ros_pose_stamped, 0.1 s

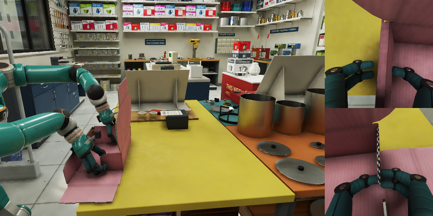R 573 -129 829, 60 -6 -80, -13 -99 -2, 0, tips 0 -6 127, 12 10 129, -12 10 126. L 590 110 836, 34 -1 -94, -4 -100 -1, 35, tips 0 35 130, 12 -18 130, -12 -17 130. Base. Camera 714 -809 1254, 9 95 -29, 100 -10 0
right_pose: {position: {x: 0.5733, y: -0.1286, z: 0.8287}, orientation: {x: 0.947, y: -0.064, z: 0.316, w: 0.011}}
right_gripper: {position: 0.0000}
right_thumb: {thumb_x: 0.0000, thumb_y: -0.0057, thumb_z: 0.1274}
right_index: {index_x: 0.0115, index_y: 0.0098, index_z: 0.1289}
right_middle: {middle_x: -0.0115, middle_y: 0.0100, middle_z: 0.1265}
left_pose: {position: {x: 0.5896, y: 0.1102, z: 0.8364}, orientation: {x: 0.985, y: -0.022, z: 0.172, w: 0.000}}
left_gripper: {position: 0.0348}
left_thumb: {thumb_x: 0.0000, thumb_y: 0.0347, thumb_z: 0.1303}
left_index: {index_x: 0.0115, index_y: -0.0175, index_z: 0.1301}
left_middle: {middle_x: -0.0115, middle_y: -0.0169, middle_z: 0.1305}
base: {forward: 0.0000, left: 0.0000, turn_left: 0.000}

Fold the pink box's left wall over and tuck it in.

right_pose: {position: {x: 0.5705, y: -0.1282, z: 0.8096}, orientation: {x: 0.949, y: -0.063, z: 0.309, w: 0.011}}
right_gripper: {position: 0.0002}
right_thumb: {thumb_x: 0.0000, thumb_y: 0.0062, thumb_z: 0.1195}
right_index: {index_x: 0.0115, index_y: -0.0005, index_z: 0.1238}
right_middle: {middle_x: -0.0115, middle_y: -0.0016, middle_z: 0.1235}
left_pose: {position: {x: 0.5912, y: 0.1105, z: 0.8347}, orientation: {x: 0.985, y: -0.022, z: 0.171, w: 0.000}}
left_gripper: {position: 0.0298}
left_thumb: {thumb_x: 0.0000, thumb_y: 0.0336, thumb_z: 0.1302}
left_index: {index_x: 0.0115, index_y: -0.0135, index_z: 0.1302}
left_middle: {middle_x: -0.0115, middle_y: -0.0119, middle_z: 0.1305}
